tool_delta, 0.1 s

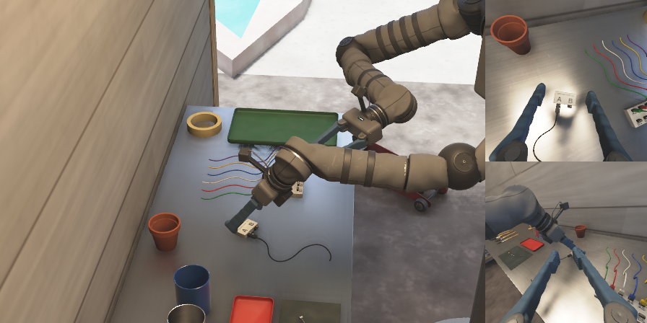R 151 1065 1551, -82 24 -52, -54 0 84, 28. L -15 1177 1481, -46 83 31, 57 0 82, 88. Camera 1229, -1 57 82, 100 2 0

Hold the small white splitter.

R500500500 L499500508
